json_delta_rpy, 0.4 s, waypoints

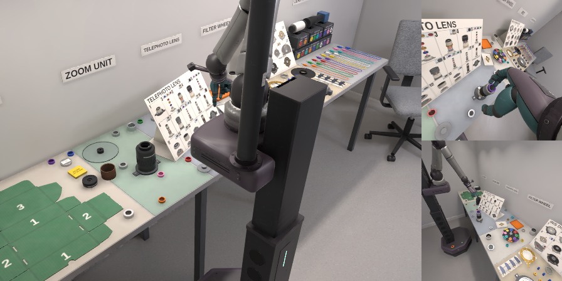R 394 -246 278, 0 0 -100, 49 -87 0, 55, tips 14 11 124, 24 82 125, 6 82 125, -10 40 66, -22 39 60. Base. Camera -544 822 1056, 55 -61 -57, -73 -69 3

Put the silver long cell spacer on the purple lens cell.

{"arm": {"position": {"x": 2.6, "y": 6.3, "z": 0.7}, "rotation": {"roll": -0.4, "pitch": 0.1, "yaw": 0.1}, "thumb": {"thumb_x": 0.1, "thumb_y": 0.1, "thumb_z": 0.0}, "index": {"index_x": 0.0, "index_y": 0.8, "index_z": 0.0}, "middle": {"middle_x": 0.0, "middle_y": 0.4, "middle_z": 0.0}, "ring": {"ring_x": 0.0, "ring_y": -0.1, "ring_z": -0.1}, "little": {"little_x": 0.2, "little_y": 0.0, "little_z": 0.0}}, "base": {"forward": 57.8, "left": 71.8, "turn_left": 0.0}}
